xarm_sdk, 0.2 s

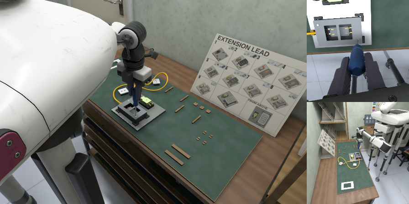R 510 -81 171, 2 2 -100, -24 -97 -2, 22. Base. Camera -12 -348 636, 71 27 -65, 37 -93 2
arm.set_servo_cartesian([510.4, -81.3, 170.6, -178.6, -1.1, -13.8])
arm.set_gripper_position(168)
base.move(0.0, 0.0, 0.0)

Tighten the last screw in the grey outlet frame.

arm.set_servo_cartesian([510.7, -80.4, 169.5, -178.9, -0.5, -44.8])
arm.set_gripper_position(97)
base.move(-0.1, 0.0, 0.0)
